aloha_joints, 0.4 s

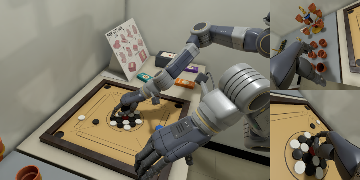R joints 58 77 -117 86 24 -40 80, 579 -309 22, 15 -2 -99, 97 -17 16, 0, tips 33 78 95, 28 108 122, 5 41 64, -10 37 59, -22 37 54. L joints -46 55 42 99 -38 -98 -15, 541 100 227, 0 0 -100, -100 0 0, 96, tips 15 12 123, 21 -106 124, 4 -106 125, -13 -107 122, -28 -104 102. Torso joints 561. Base. Camera 670 379 614, -15 -83 -54, -99 15 5
[-0.809, 0.965, 0.741, 1.730, -0.658, -1.713, -0.260, 1.00, 0.015, 0.012, 0.123, 0.021, -0.106, 0.124, 0.004, -0.106, 0.125, -0.013, -0.107, 0.122, -0.028, -0.104, 0.102, 1.011, 1.337, -2.034, 1.507, 0.426, -0.690, 1.389, 0.00, 0.033, 0.078, 0.095, 0.028, 0.108, 0.122, 0.005, 0.041, 0.064, -0.010, 0.037, 0.059, -0.022, 0.037, 0.054, 0.561, 0.000, 0.000, 0.000]

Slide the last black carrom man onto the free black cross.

[-0.808, 0.965, 0.741, 1.730, -0.658, -1.713, -0.261, 1.00, 0.015, 0.012, 0.123, 0.021, -0.106, 0.124, 0.004, -0.106, 0.125, -0.013, -0.107, 0.122, -0.028, -0.104, 0.102, 0.854, 1.384, -2.004, 1.333, 0.587, -0.648, 1.322, 0.00, 0.033, 0.079, 0.094, 0.029, 0.109, 0.121, 0.005, 0.040, 0.065, -0.010, 0.037, 0.059, -0.022, 0.038, 0.055, 0.561, 0.000, 0.000, 0.000]
